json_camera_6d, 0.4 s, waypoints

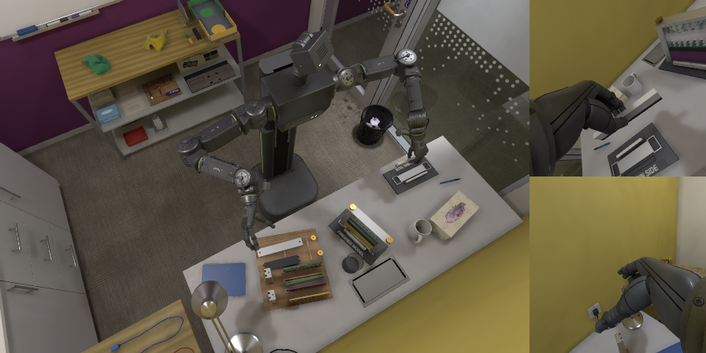R 0 199 1007, 61 76 21, -56 60 -57, 81, tips 13 -10 103, 18 89 104, 3 90 105, -11 90 102, -24 88 86. L 673 -80 1404, 1 45 89, -40 -82 41, 5, tips 13 -30 104, 21 -47 105, 6 -47 105, -8 -36 47, -19 -35 43. Base. Camera 2291, -2 -43 -90
{"right": {"position": [0.000, 0.199, 1.007], "rotation": [0.561, -0.235, -0.794, -0.559, 0.600, -0.573], "gripper": 0.081, "thumb": [0.013, -0.010, 0.103], "index": [0.018, 0.089, 0.104], "middle": [0.003, 0.090, 0.105], "ring": [-0.011, 0.090, 0.102], "little": [-0.024, 0.088, 0.086]}, "left": {"position": [0.673, -0.080, 1.404], "rotation": [-0.915, 0.366, -0.169, -0.403, -0.816, 0.414], "gripper": 0.005, "thumb": [0.013, -0.030, 0.104], "index": [0.021, -0.047, 0.105], "middle": [0.006, -0.047, 0.105], "ring": [-0.008, -0.036, 0.047], "little": [-0.019, -0.035, 0.043]}, "base": [0.000, 0.000, 0.000]}

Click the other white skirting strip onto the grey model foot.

{"right": {"position": [-0.002, 0.201, 1.008], "rotation": [0.560, -0.235, -0.795, -0.559, 0.601, -0.571], "gripper": 0.081, "thumb": [0.013, -0.010, 0.103], "index": [0.018, 0.089, 0.104], "middle": [0.003, 0.090, 0.105], "ring": [-0.011, 0.090, 0.102], "little": [-0.024, 0.088, 0.086]}, "left": {"position": [0.673, -0.079, 1.402], "rotation": [-0.918, 0.363, -0.160, -0.396, -0.822, 0.409], "gripper": 0.000, "thumb": [0.016, -0.049, 0.097], "index": [0.018, -0.037, 0.101], "middle": [0.005, -0.039, 0.100], "ring": [-0.008, -0.036, 0.047], "little": [-0.018, -0.035, 0.043]}, "base": [-0.002, 0.056, 0.029]}
